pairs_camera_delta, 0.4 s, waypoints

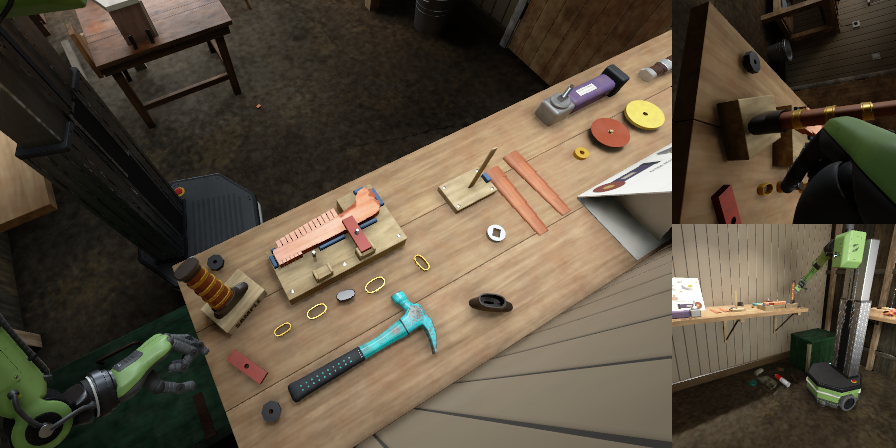R -253 257 651, 63 46 62, 25 -88 39, 28, tips 15 17 124, 15 77 125, 7 44 74, -10 40 66. Base. Camera 1623, -1 -43 -90

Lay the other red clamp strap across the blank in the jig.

position x=+73 y=+13 z=+22 rotation rx=-0.7 ry=+9.4 rz=+11.0 grip=+1 thumb thumb_x=+0 thumb_y=+0 thumb_z=+0 index index_x=+0 index_y=+0 index_z=+0 middle middle_x=+0 middle_y=+0 middle_z=-1 ring ring_x=+0 ring_y=+1 ring_z=-1 | base forward=+0 left=+0 turn_left=+0.0
